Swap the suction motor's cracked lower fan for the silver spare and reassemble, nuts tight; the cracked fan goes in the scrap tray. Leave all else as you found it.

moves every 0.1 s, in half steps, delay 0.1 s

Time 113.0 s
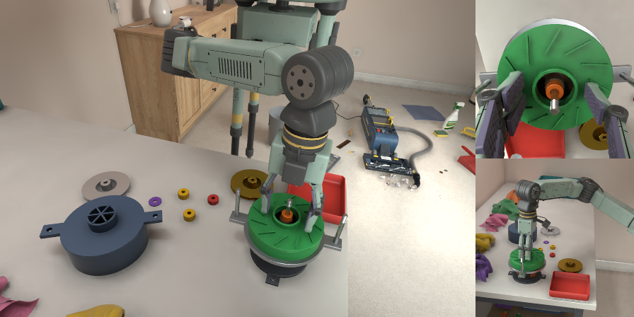C536 R525594338500600500407500536068e471549409

hold
hold
hold
hold
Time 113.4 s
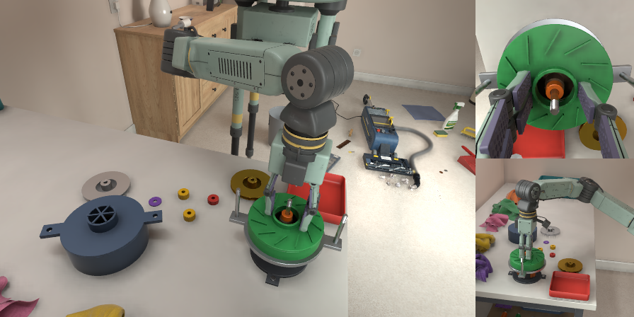C536 R525594338500600500407500536051e471549409

hold
hold
hold
R500492500500500500490
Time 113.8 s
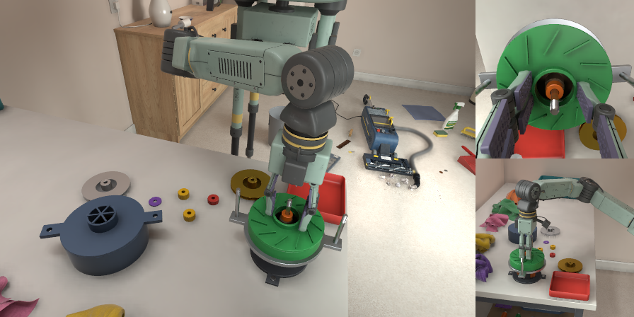C536 R525594338500600500407500536050e471549409

R500476500
R500452500
R500430500
R500416500
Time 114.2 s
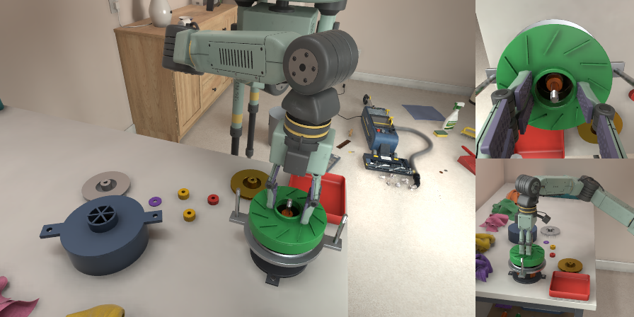C536 R525587338500600500406500535050e472547409

R502412501
R488410496
R466406489
R430424480
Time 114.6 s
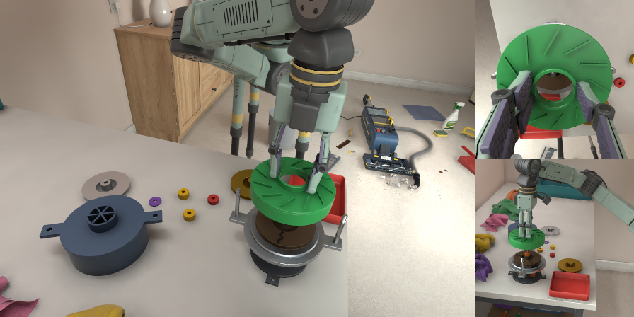C536 R523568338500600500406500535050e477539410

R394462471
R370510463
R368554463
R388592469
